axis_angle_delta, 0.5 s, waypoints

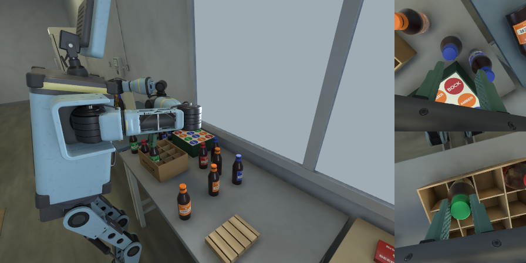R 309 -6 963, -18 0 -98, -1 100 0, 29. L 529 298 996, -5 7 -100, 76 65 1, 47. Base. Camera -25 -883 1444, 54 73 -42, 80 -60 -3

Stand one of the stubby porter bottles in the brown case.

right position: 0.0 0.0 -3.9; rotation: -0.99 0.10 -0.13 0.1; gripper: 4.7
left position: 0.0 0.0 0.0
base: 0.0 0.0 0.0
